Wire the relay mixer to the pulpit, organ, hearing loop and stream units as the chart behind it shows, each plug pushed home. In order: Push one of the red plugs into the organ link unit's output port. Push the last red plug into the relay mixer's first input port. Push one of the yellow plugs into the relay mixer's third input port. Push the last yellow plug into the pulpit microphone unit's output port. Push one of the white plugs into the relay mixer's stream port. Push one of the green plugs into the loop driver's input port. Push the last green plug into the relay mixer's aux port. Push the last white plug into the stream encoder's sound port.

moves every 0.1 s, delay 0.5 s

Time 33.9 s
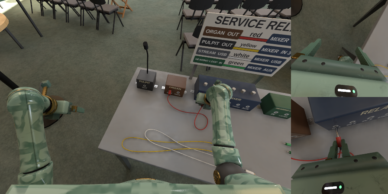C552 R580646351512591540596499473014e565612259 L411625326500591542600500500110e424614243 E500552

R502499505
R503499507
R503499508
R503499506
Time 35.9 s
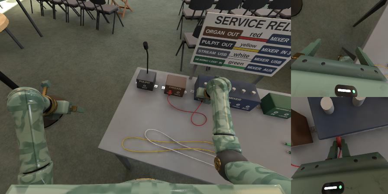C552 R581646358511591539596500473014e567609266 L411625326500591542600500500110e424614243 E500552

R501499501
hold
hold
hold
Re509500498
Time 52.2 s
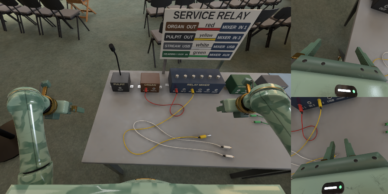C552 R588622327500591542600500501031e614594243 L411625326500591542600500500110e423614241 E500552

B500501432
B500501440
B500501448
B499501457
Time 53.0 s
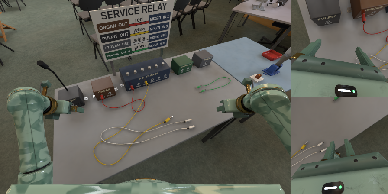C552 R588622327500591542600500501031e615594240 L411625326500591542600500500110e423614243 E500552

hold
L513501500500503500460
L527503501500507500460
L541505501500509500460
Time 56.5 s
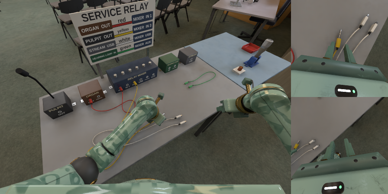C552 R588622327500591542600500501031e615594240 L518649331531591529567500426030e452610261 E500552

L500505501
L500505500
L500505499
L500505499
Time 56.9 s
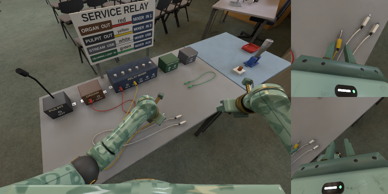C552 R588622327500591542600500501031e615594240 L518650332531591528568500427030e452609262 E500552

L499505500
L500499500
hold
hold
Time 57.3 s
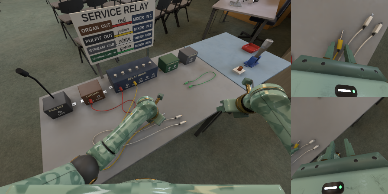C552 R588622327500591542600500501031e615594240 L518653332531591528568500427030e452609262 E500552

hold
hold
hold
L500500499500500500470
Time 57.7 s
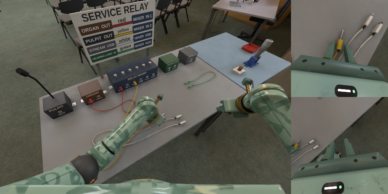C552 R588622327500591542600500501031e614594240 L518653332531591528568499427030e452609262 E500552

hold
L499499500
hold
hold
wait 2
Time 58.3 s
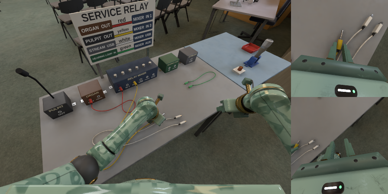C552 R588622327500591542600500501031e615594240 L518653332531591528568499427013e452609262 E500552

hold
L500487500
L498475499
L486470497500496501500
L470472496500490501500
L456480494500485500500
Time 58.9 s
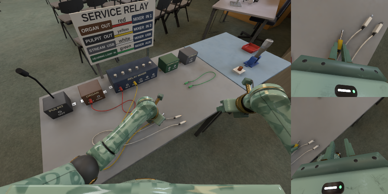C552 R588622327500591542600500501031e615594240 L518653332531591528568500427013e452609262 E500552

L446489493500482500500
L441494492500480501500
L439497491500480501500
L439500491500480501500
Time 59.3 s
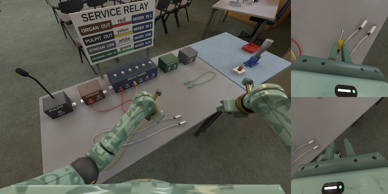C552 R588622327500591542600500501031e614594240 L511641331529591530573500432013e451611259 E500552

L440501491500480500500
L441501491500480500500
L440501491500480501500
L440502491500480501500e481500480
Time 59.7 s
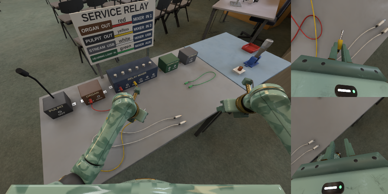C552 R588622327500591542600500501031e615594240 L487637327519591537589500454013e443615248 E500552

L439502491500480501500e480499482
L439502492500480501500
L440503492500480501500
L440503492500480500500
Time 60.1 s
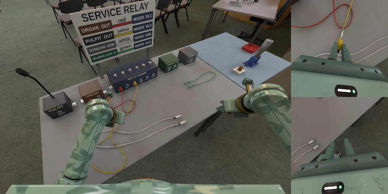C552 R588622327500591542600500501031e615594240 L461638324508591541598499482013e436616237 E500552

L440503493500481501500
L440504495500481501500
L441504498500482501500
L448506502500484500500e483497505
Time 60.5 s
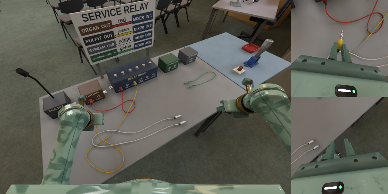C552 R588622327500591542600500501031e615594240 L431639319494591541599500516013e428616230 E500552

L458507508501488500500
L472507514500494501500
L484507516500498501500
L493505512
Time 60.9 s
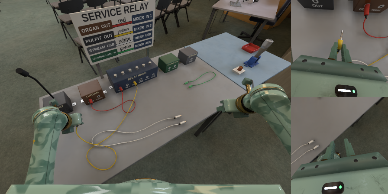C552 R588622327500591542600500501031e615594240 L408641317483591538592500540013e423615228 E500552

L497503507
hold
hold
hold
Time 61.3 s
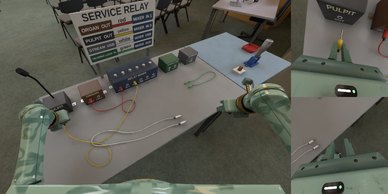C552 R588622327500591542600500501031e615594240 L395644322479591536587500550013e417613233 E500552

hold
hold
L499499500
L496499500
L494500500
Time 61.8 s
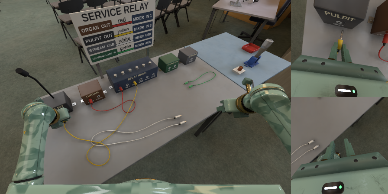C552 R588622327500591542600500501031e615594240 L394645324479591537587500550013e416613235 E500552

L494500500
L495499501
L495499501
L494499500
L494499500
L495500502500499500500
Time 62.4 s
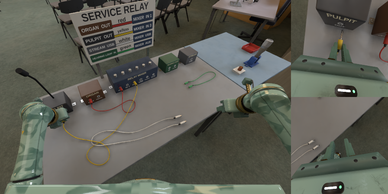C552 R588622327500591542600500501031e615594240 L392645324479591537587500550013e415613235 E500552

L497500504
L497499505
L497499505
L497500505
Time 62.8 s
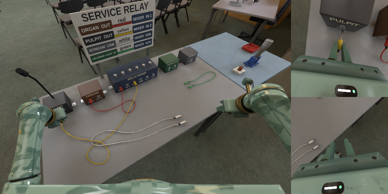C552 R588622327500591542600500501031e615594240 L390645325479591537587500550013e414612235 E500552

L497500505
L497499504
L497499504
L497499505
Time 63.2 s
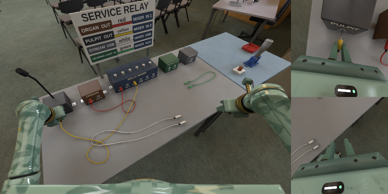C552 R588622327500591542600500501031e615594240 L388645327479591536586500550013e413612237 E500552

L497499505
L496500506
L496500506
L496499506
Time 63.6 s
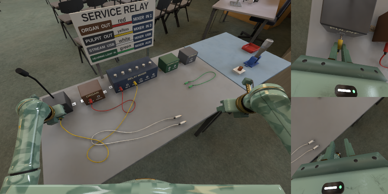C552 R588622327500591542600500501031e615594240 L387645329479591536586500550013e412611240 E500552

L496499507
L495500508
L494499510502500501500
L494499509
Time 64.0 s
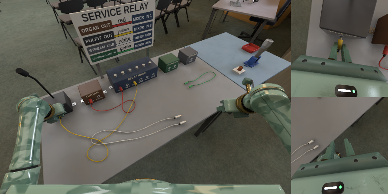C552 R588622327500591542600500501031e615594240 L386645331479591536586500550013e412611242 E500552

L494499508
L495499508
L493499510
L492499512
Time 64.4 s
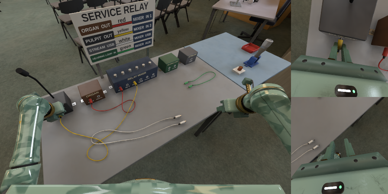C552 R588622327500591542600500501031e615594240 L385645333479591535586500550013e411610244 E500552

L492499513
L492499513
L491498513
L491498513
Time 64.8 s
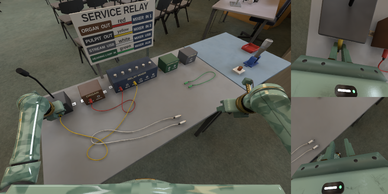C552 R588622327500591542600500501031e614594241 L384645334480592535587500550014e410610246 E500552

L499501502500500500500
hold
hold
hold
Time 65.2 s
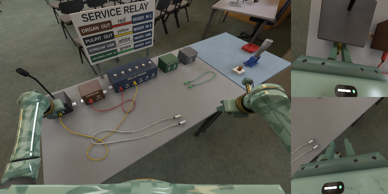C552 R588622327500591542600500501031e614594241 L383645336480592534586500550014e410609249 E500552

hold
hold
L500501501
hold
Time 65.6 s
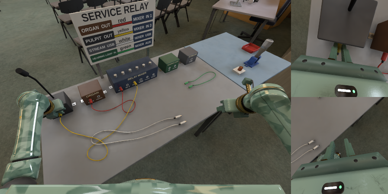C552 R588622327500591542600500501031e614594240 L384645335480592533586500551013e411610248 E500552

L500501500
hold
hold
L501501500498501499517
R499500500500501500479 L501499498497501498500
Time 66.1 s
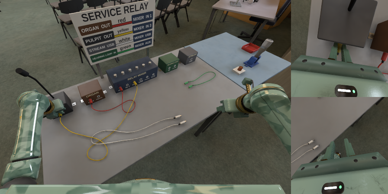C552 R588622327500591542600500501031e615594240 L384645335480592534586500551013e411610247 E500552

R492503502500507500500 L503490495498500499500
R484505503500513500500 L506478491499500500500
R477508505500521500500 L513469488500504500500
R471510506501526500500 L521464486500509500500
R466511507501529500500 L533466488501517499500
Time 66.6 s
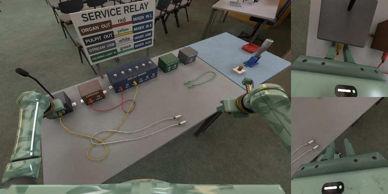C552 R587622327501591542600500499009e615594240 L384645334481593532587500550030e411609248 E500552

R464512507501531500500 L542472491501525499500
R463512507501532499500 L542480494501526500500
R463513506500532499500 L537486496501523499500
R463514506501531500500 L527490497501517499500
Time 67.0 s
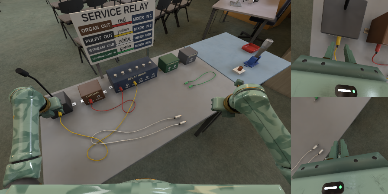C552 R578626329512591540596500472009e604602247 L390633330483593533590500544030e414611247 E500552

R463517505501530500500 L519493498501511499500
R468521504501527500500 L510497498500506499500
R475524503501521500500 L503499499
R486525501501512500500
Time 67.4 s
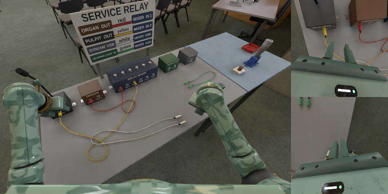C552 R562631332530591530572499431009e576611256 L407623327496592539599499511030e417612245 E500552

R496521500e508499503
R501515500
R501508500500500501500
R500504499
